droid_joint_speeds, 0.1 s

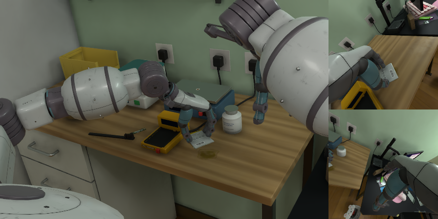R joints 146 21 -74 94 -105 101 -110, 745 67 324, 0 0 -100, 100 0 0, 119, tips 21 -14 152, 30 130 154, 6 130 155. L joints -36 110 78 100 86 -58 18, 798 414 78, 1 1 -100, -97 24 0, 47, tips 21 -26 153, 30 -91 155, 6 -95 155. Torso joints 284. Camera 124 -380 734, 51 72 -47, 77 -62 -13

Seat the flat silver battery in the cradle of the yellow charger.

[0.00, 0.00, 0.00, 0.00, 0.00, 0.00, 0.00, 0.00, 0.000, 0.000, 0.000, 0.000, 0.000, 0.000, 0.000, 0.000, 0.000, -0.04, -0.12, 0.06, -0.27, 0.72, -0.03, -1.30, 0.73, 0.000, 0.000, 0.000, 0.000, 0.000, 0.000, 0.000, 0.000, 0.000, 0.000]
